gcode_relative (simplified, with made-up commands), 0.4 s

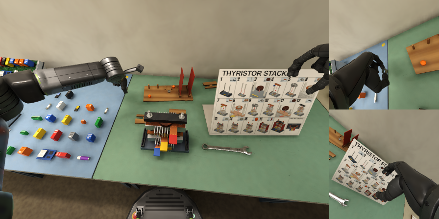R 406 -406 316, 0 0 -100, 100 0 0, 62, tips 15 8 124, 23 85 125, 6 85 126, -10 41 66, -21 39 59. L 609 205 89, 0 0 -100, -95 -30 0, 5, tips 17 -33 106, 19 -60 108, 7 -45 63, -10 -43 56, -22 -42 51. Base. Head 0 48. Camera 104 -2 564, 62 0 -79, 0 -100 0

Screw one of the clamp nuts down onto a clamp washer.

T1 G91 G1 X-0.7 Y0.4 Z0.4 A0.0 B0.0 C0.0 S62.6
T2 G91 G1 X-46.8 Y-29.1 Z31.3 A-0.5 B-0.2 C-16.3 S0.0
